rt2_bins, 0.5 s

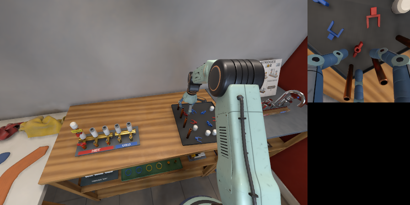R 561 -137 933, -1 0 -100, -33 94 1, 48, tips 0 -32 147, 28 16 147, -28 16 146. Base. Head -11 45. Camera 50 195 1561, 69 -13 -71, -18 -98 0

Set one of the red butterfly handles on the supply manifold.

0 129 128 116 128 128 131 183 128 133 128 125 126 128 131 127 128 128 128 128 128 128
